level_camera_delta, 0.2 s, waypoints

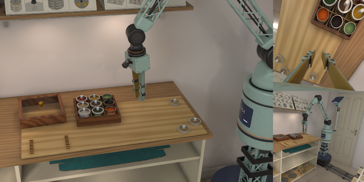R 40 957 1745, 9 99 5, -48 0 88, 32. Camera 1066, 1 47 88, 100 -2 0

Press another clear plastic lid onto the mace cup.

R563505530501489497500
